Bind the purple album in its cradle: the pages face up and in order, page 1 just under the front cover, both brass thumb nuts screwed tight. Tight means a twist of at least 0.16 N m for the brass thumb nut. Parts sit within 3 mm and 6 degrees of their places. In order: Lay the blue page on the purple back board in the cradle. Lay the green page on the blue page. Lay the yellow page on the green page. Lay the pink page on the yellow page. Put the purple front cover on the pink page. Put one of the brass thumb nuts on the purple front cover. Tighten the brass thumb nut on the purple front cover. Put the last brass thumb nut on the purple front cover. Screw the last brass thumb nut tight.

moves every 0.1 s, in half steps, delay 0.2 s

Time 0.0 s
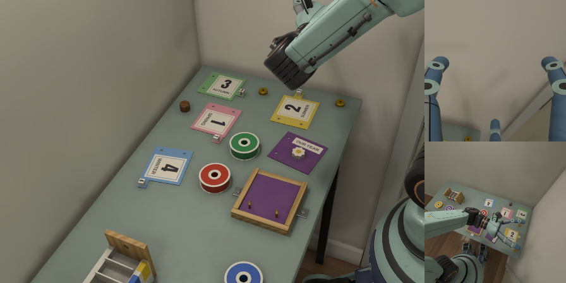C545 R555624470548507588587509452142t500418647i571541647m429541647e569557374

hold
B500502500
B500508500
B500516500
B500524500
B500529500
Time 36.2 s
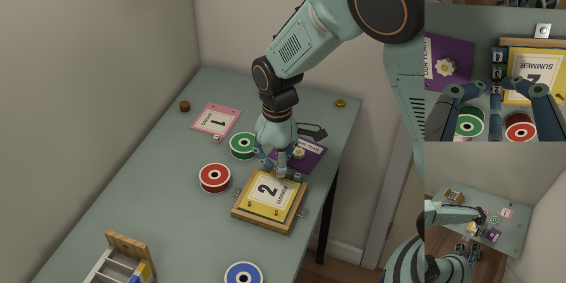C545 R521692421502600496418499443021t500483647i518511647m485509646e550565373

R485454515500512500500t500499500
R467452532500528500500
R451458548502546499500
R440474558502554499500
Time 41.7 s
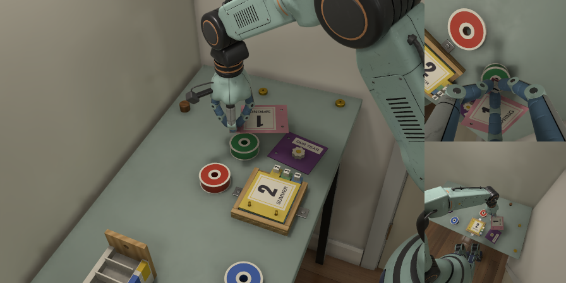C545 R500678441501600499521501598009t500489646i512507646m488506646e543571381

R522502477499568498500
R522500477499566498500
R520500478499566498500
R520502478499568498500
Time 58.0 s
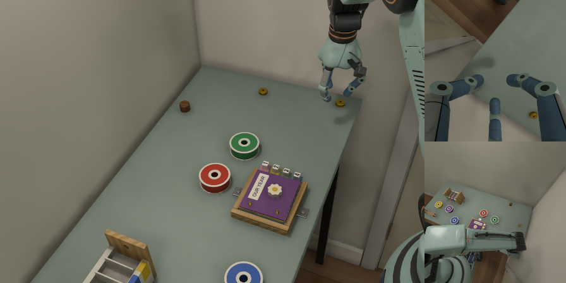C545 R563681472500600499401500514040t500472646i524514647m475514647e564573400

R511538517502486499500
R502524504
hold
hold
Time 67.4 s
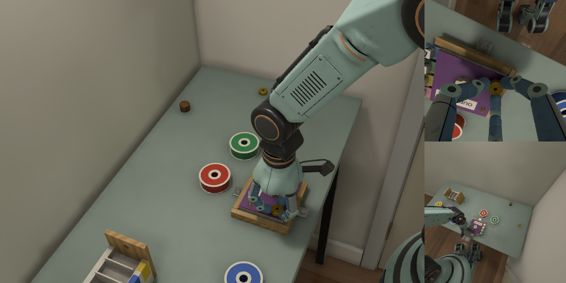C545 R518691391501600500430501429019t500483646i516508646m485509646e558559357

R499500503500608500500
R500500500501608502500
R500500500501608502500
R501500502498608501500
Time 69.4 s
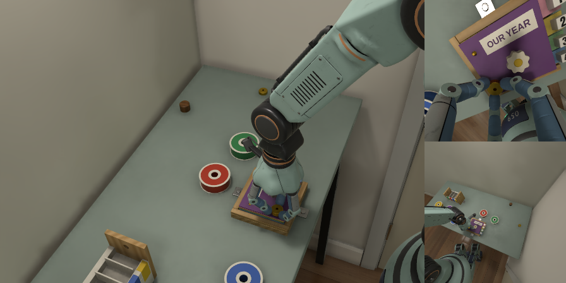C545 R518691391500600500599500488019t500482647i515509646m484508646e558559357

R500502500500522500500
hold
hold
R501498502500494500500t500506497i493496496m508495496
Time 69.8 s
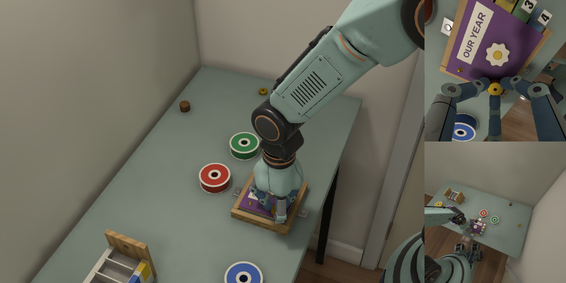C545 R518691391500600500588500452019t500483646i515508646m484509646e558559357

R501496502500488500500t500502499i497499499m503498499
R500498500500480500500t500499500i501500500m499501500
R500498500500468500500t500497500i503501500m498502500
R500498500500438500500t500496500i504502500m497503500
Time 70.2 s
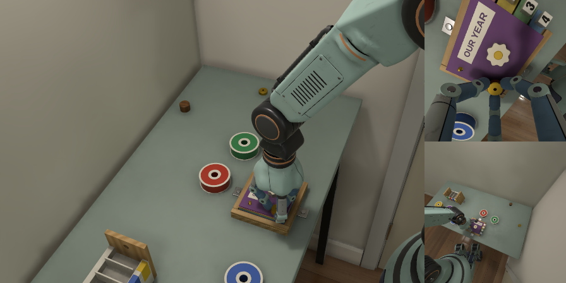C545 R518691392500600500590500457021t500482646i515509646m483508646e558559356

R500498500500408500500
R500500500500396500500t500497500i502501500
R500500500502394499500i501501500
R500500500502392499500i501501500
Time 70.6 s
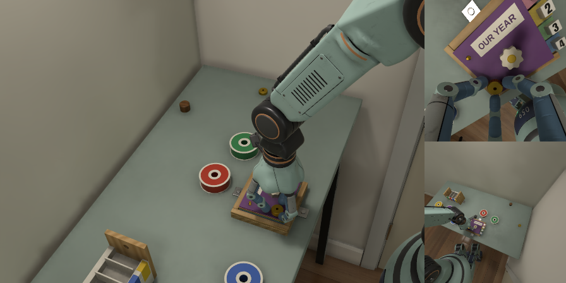C545 R518690392500600500600500509029t500478647i519511646m480511646e559559356

R500500500500394500500
R500500500500394500500
R500500500500394500500
R500500500500392500500
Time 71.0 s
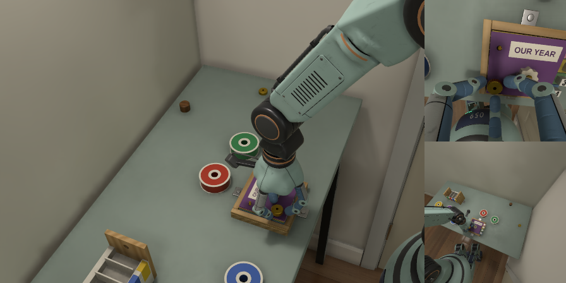C545 R518691392501600500569499572031t500476646i520512646m480511647e559559356

R500500500500392500500
R500500500500392500500
R500500500500394500500
R500500500502392499500
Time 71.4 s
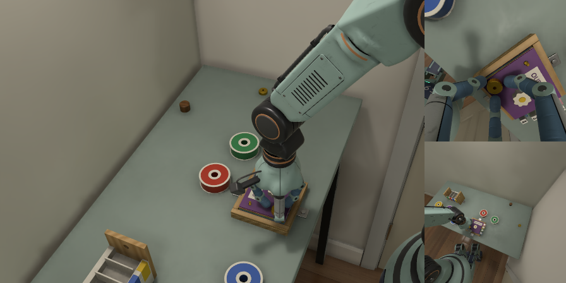C545 R518691391500600500486500599031t500476646i520512646m480511647e559559356

R500500500502394499500
R500500500499392498500
R500500500499392498500
R500500500500392500500
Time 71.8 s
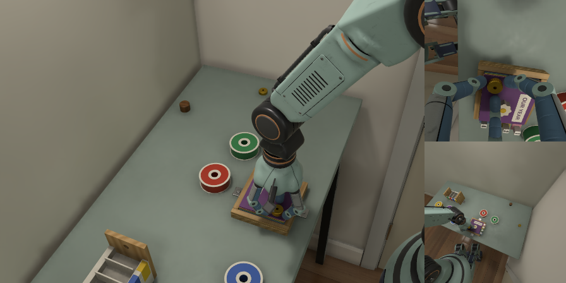C545 R518690391500600500419500558031t500476646i520512646m480511647e559559356

R500500500500392500500
R500500500500392500500
R500500500500392500500
R500500500500394500500
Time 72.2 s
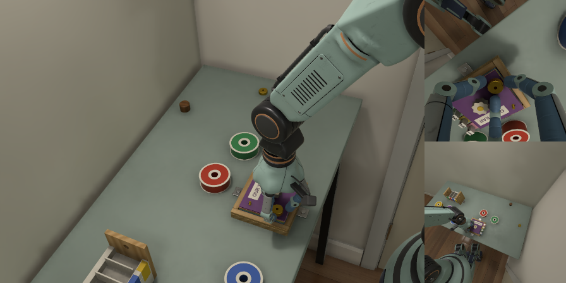C545 R518690391501600500402501481031t500476646i520512646m480511647e558559356

R500500500502394499500
R500500500502392499500
R500500500500392500500
R500500500500392500500
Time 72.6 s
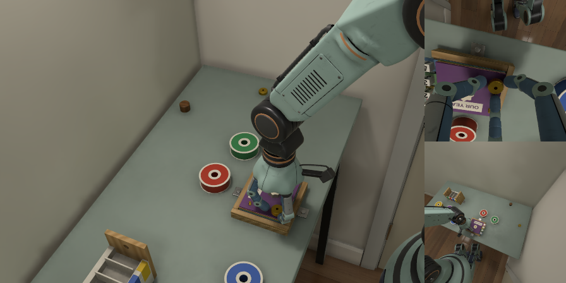C545 R518691391501600500446501416031t500476646i520512646m480511647e558559356

R500500500500392500500
R500500500500392500500
R501500502500400500500
R500500500500438500500
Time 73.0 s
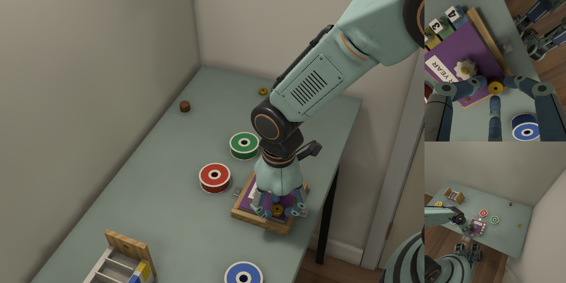C545 R518690391501600500514500401031t500476646i520512646m480511647e558559356

hold
R500500500500496500500
hold
hold
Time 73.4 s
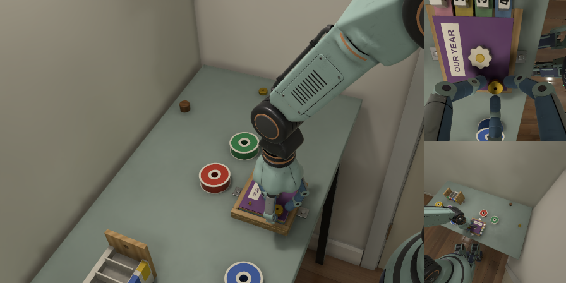C545 R518690391501600500558499419031t500476646i520512646m480511647e558559356

R500500500500506500500t500505500i497498500m504498500
R500500500500512500500
R499500498500520500500t500505500i497498500m504498500
R499500498500532500500t500505500i496498500m504497500
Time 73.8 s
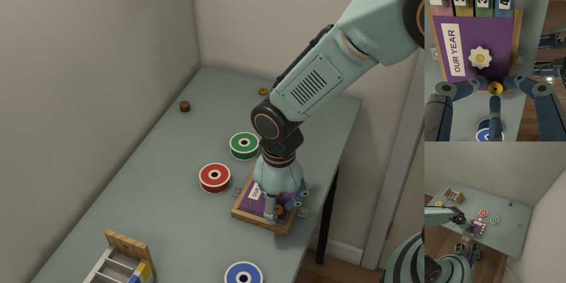C545 R518690392501600500556499417027t500479647i519511646m481511647e558559356

R500500500500562500500t500503500m499500500
R500500500500592500500t500501499i499500500m501499499
R500502500500604500500t500505497i494497497m507495496
R500502500500608500500t500510495i489493494m514492493
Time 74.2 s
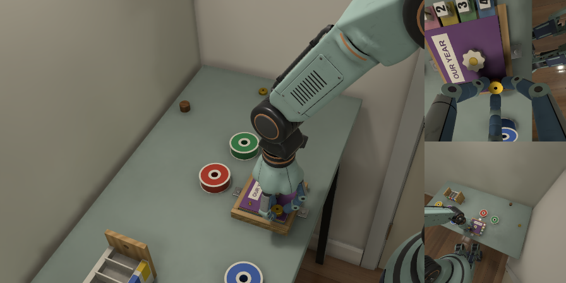C545 R518690391501600500531500405022t500482647i517510647m483510647e558559356

R500500500500610500500t500512495i486492492m516490492
R500500500500608500500m515491492
R500500500500608500500t500511495
R500500500500608500500
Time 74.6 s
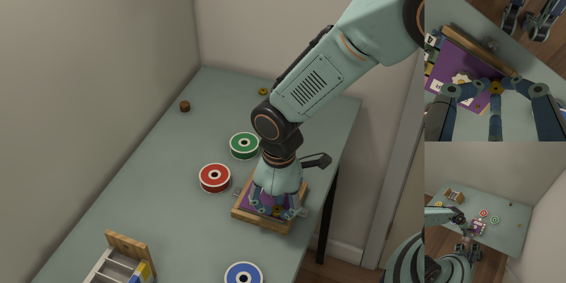C545 R518691391501600500445501417019t500483646i516509646m485509646e558559356

R500502500500608500500
R500502500500606500500
R500500500500608500500
R500500500498608501500
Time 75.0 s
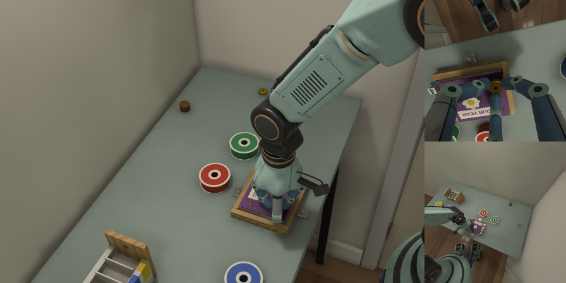C545 R518691391501600500402501482019t500483646i516509646m485509646e558559356

R500502500499608503500
R500502500500608500500
R500502500500608500500
R499502503500608500500
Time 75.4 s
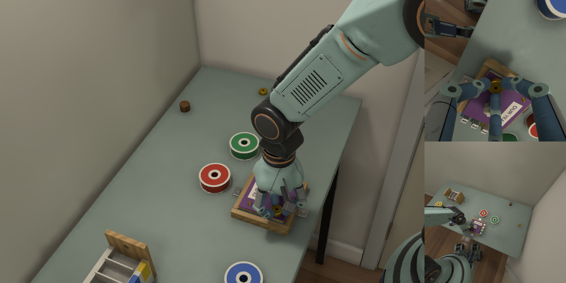C545 R518691391500600500420500560018t500483646i516509646m486509646e558559356

R499500503500606500500
R500502500500606500500m513491493
R500502500500608500500
R501502502500608500500
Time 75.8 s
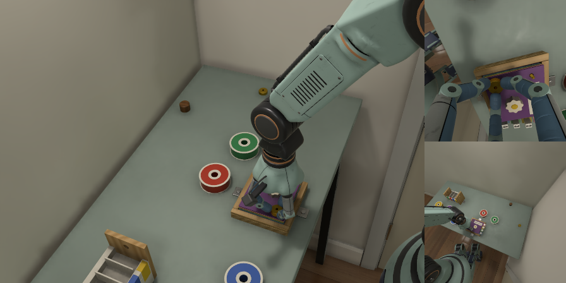C545 R518691391501600500487500599018t500483646i516508645m486509646e558559356

R501502502500608500500
R498502501500608500500
R498502501500610500500
R501502502501608502500
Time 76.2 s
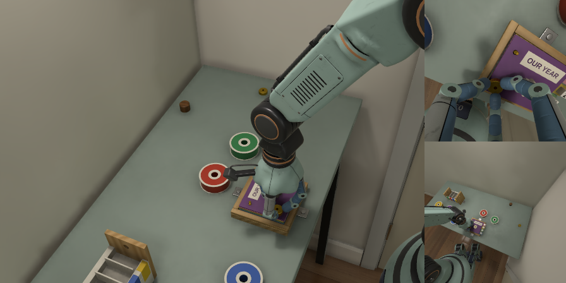C545 R518691391501600500563500577018t500483646i516508645m485508646e558559356

R501502502501608502500
R500502500500608500500
R500502500499608498500
R501502502500600500500
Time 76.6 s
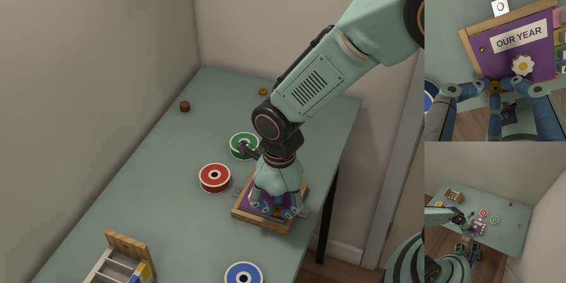C545 R518691391500600500600500507018t500483646i515508645m485508646e558559356

R501502502500564500500
hold
hold
hold
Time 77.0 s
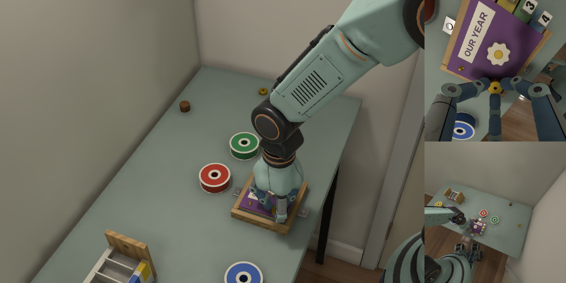C545 R518691391500600500587500451018t500483646i515509645m485508646e558559356

R500500500500500500500i489492494
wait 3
R501502502500494500500t500507497i493496497m509495496
R501502502500488500500t500501499i499499499m502499499
R500502500500480500500t500498500i502501500m499501500
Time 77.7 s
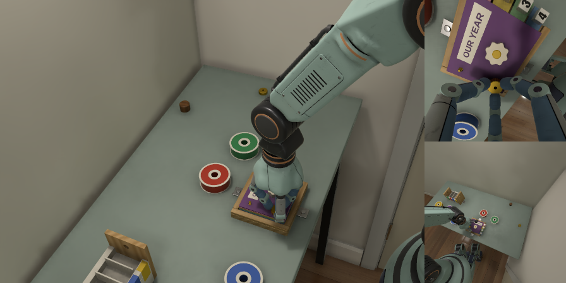C545 R518691391500600500587500452019t500483646i515509645m485508646e558559356

R500502500502468499500t500496500i503501500m497502500
R500502500502438499500t500496500i504501500m497502500
R500500500500408500500i503501500
R500500500500396500500t500498500i501501500m498502500
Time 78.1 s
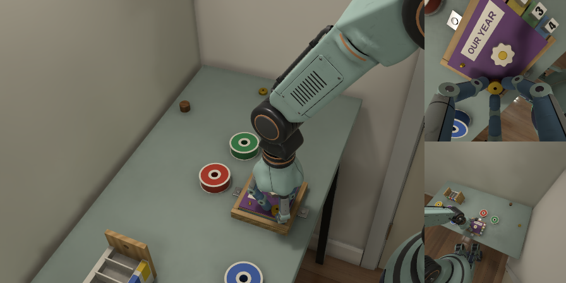C545 R518691391501600500595499470024t500480646i517510645m482510647e558559356

R500500500500392500500i501501501
R500500500500392500500t500499500
R501500502500394500500i501501501
R501500502500392500500
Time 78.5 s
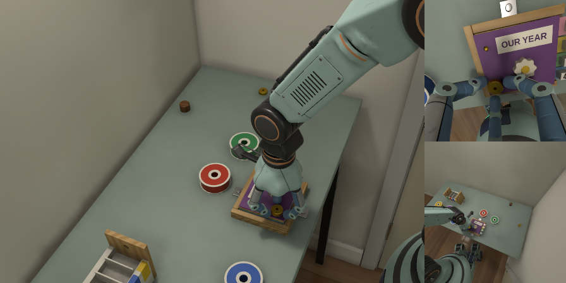C545 R518691391501600500584499555030t500477646i520511646m480512647e558559356

R500500500500392500500
R499500498500392500500
R500500500500394500500
R500500500500392500500
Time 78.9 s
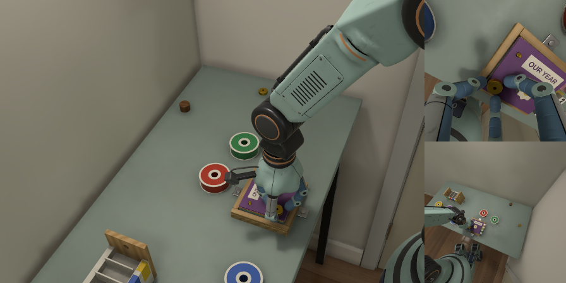C545 R518691391500600500518500598031t500477646i520512647m480512647e558559356

R500500500500394500500
R500500500500394500500
R500500500502394499500
R500500500502392499500
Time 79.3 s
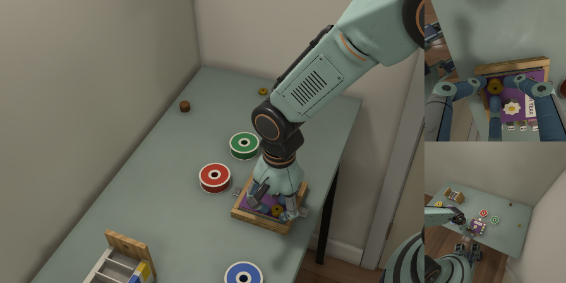C545 R518691391500600500450500586031t500477646i520512647m480512647e558559356

R500500500500392500500
R500500500500392500500
R500500500500392500500
R500500500500394500500
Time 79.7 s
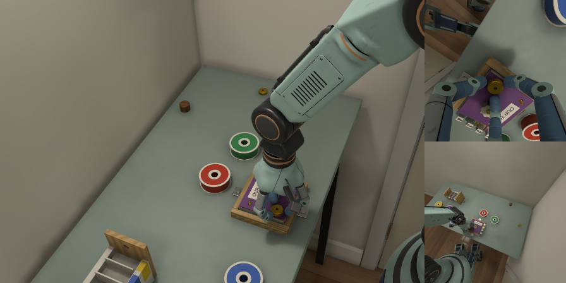C545 R518691391500600500401500512031t500477646i520512647m480512647e558559356

R500500500502392499500
R500500500502392499500
R500500500500394500500
R500500500500394500500
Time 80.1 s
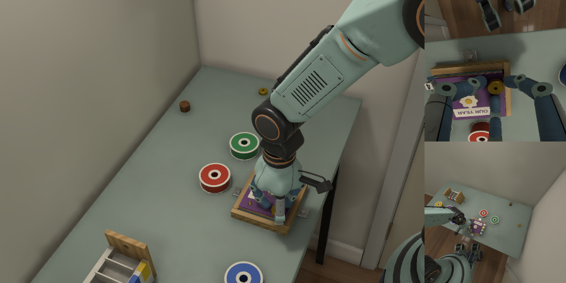C545 R518691391500600500423500437031t500477646i520512647m480512647e558559356

R500500500502392499500
R500500500502392499500
R500500500500392500500
R500500500500392500500
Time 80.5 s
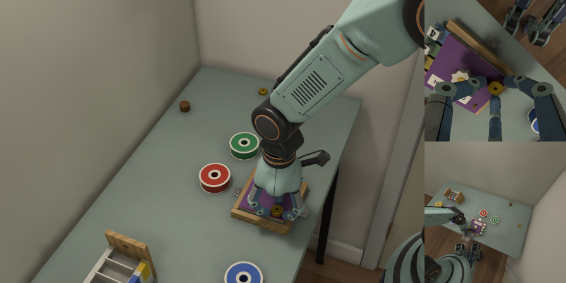C545 R518691391501600500492500400031t500477646i520512647m480512647e558559356

R500500500500400500500
R500500500500438500500
R500500500500476500500
hold
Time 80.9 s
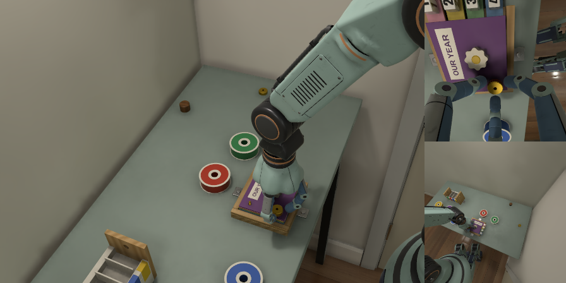C545 R518691391500600500556500417031t500477646i520512647m480512647e558559357

hold
R500500500500506500500t500504500i496498500m504497500
R500500500500512500500
R500500500500520500500t500504500i496497500m505497500
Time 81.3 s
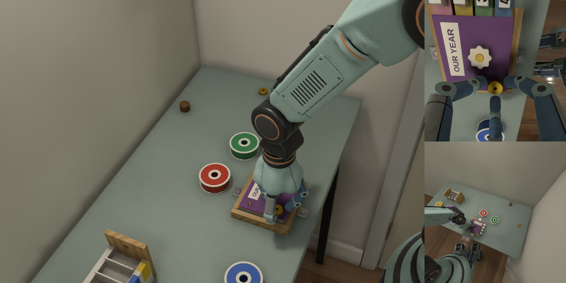C545 R518691391500600500556500417029t500477646i520511647m480511647e558559357

R500500500500532500500t500504500i496497500m505498500
R500500500500562500500t500505500i495497500m501500500
R500500500500592500500t500503499i495498498m504497498
R500500500500606500500t500507496i490495494m510493494
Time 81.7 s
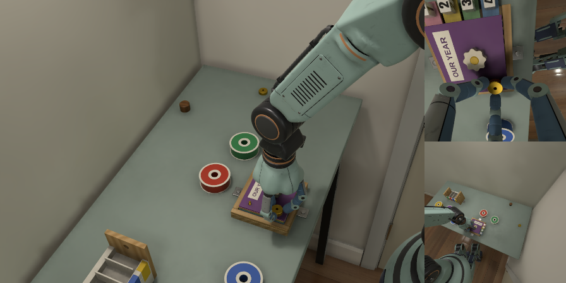C545 R518691391500600500531500405022t500481647i517509648m484510648e558559356

R500500500500606500500t500511494i485492491m516490491
R500500500500606500500m516490491
R500500500500608500500
R500500500500608500500
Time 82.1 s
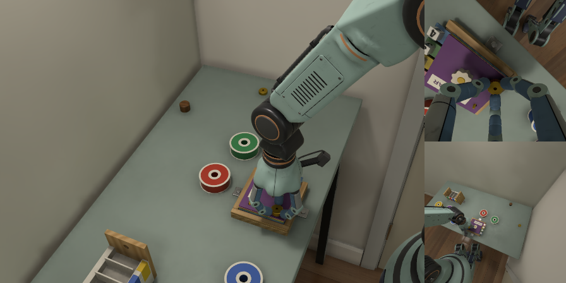C545 R518691391501600500454501411019t500482646i515509646m485509646e558559356

R501500502498606501500m515491492
R501500502498608501500
R500500500500610500500
R500500500500608500500
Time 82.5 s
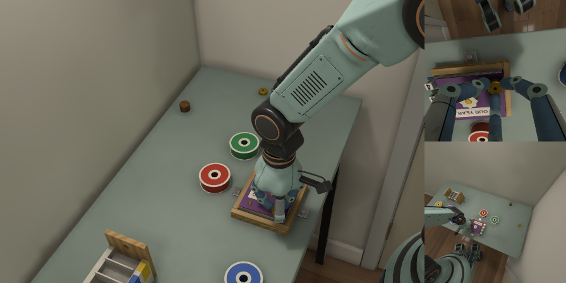C545 R518691391500600500404500473019t500483646i515509646m485509646e558559356

R500500500500606500500
R500500500500606500500
R500500500500608500500
R501500502498608501500
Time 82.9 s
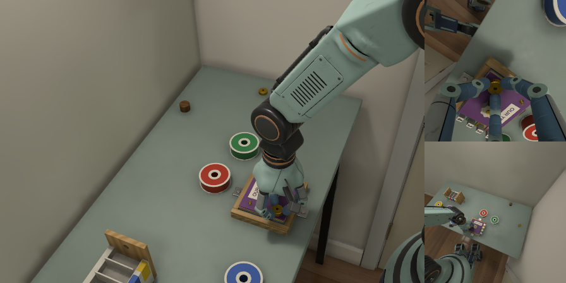C545 R518691391501600500414501551019t500483646i515509646m485509646e558559356

R501500502498608501500
R500500500500608500500
R500500500500608500500
R500500500500608500500
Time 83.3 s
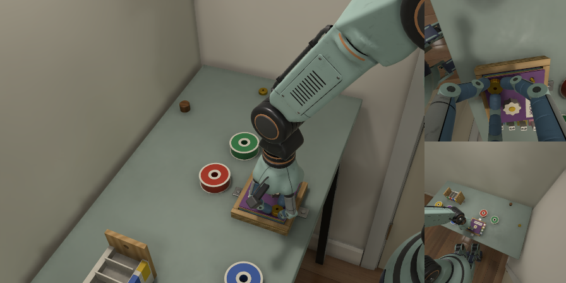C545 R518691391501600500479500598019t500482646i515508646m485509646e558559357

R500500500500606500500
R500500500500606500500
R500500500500608500500
R500500500500608500500
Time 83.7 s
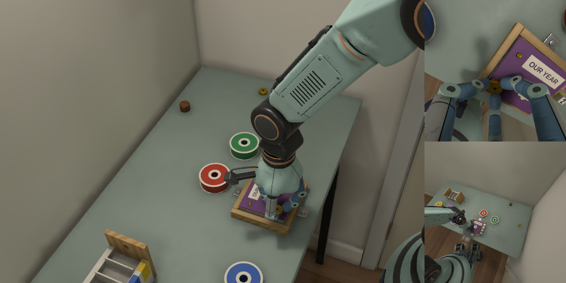C545 R518691391501600500556500583019t500482646i515508646m485509646e558559357

R500500500500610500500
R500500500500608500500
R500500500500606500500
R500500500502606499500
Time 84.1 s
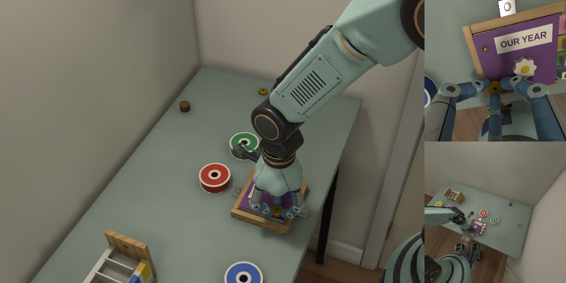C545 R518691391501600500599500516019t500482646i515509646m485509646e558559357

R500500500502600499500
R500500500500564500500
hold
hold
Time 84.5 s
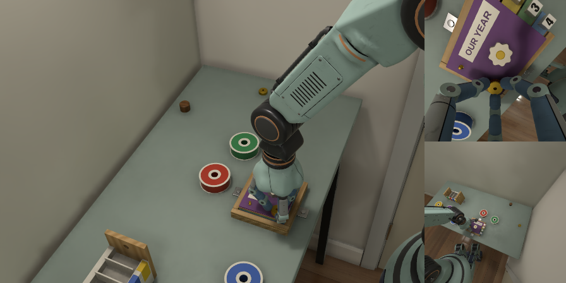C545 R518691391501600500587499451019t500482646i515509646m485509646e558559357

hold
R501500502500496500500t500505498i492496497m507496497
R499500503500490500500t500499500i499500500m501500500
R498500501500480500500t500498500i502501500m499501500
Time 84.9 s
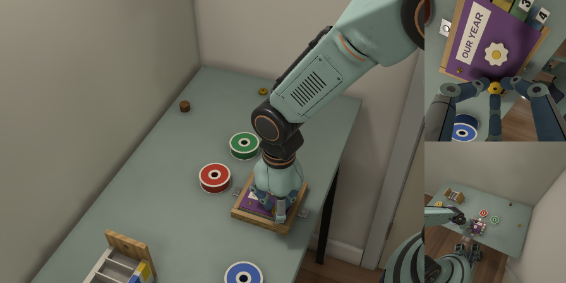C545 R518691391501600500587499450019t500482646i515509646m485509646e558559357

R500500500500466500500t500496500i504501500m497502500
R500500500500438500500t500496500i504501500
R500500500500408500500t500498500i503501500
R500500500500394500500t500499500i502501500m498501500
